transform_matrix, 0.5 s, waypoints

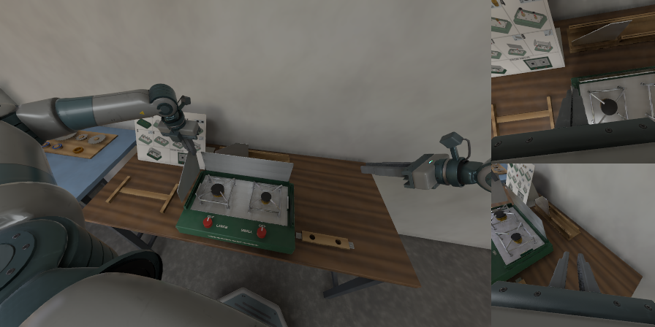R 641 -200 292, 44 63 -64, 81 -58 0, 20. L 522 439 240, 24 5 -97, 22 -98 0, 1. Base. Head 23 46. Camera 129 32 708, 64 27 -72, 39 -92 0
right matrix: 0.373 0.815 0.444 0.641 0.522 -0.580 0.625 -0.200 0.767 -0.001 -0.641 0.292; gripper: 0.020
left matrix: 0.947 0.215 0.239 0.522 0.209 -0.977 0.050 0.439 0.244 0.002 -0.970 0.240; gripper: 0.001
base: 0.000 0.000 0.000
head: 0.401 0.799

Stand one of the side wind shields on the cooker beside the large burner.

right matrix: 0.373 0.815 0.444 0.641 0.522 -0.580 0.626 -0.200 0.767 -0.002 -0.641 0.292
left matrix: 0.947 0.215 0.237 0.523 0.209 -0.977 0.050 0.437 0.242 0.002 -0.970 0.228; gripper: 0.000
head: 0.400 0.799
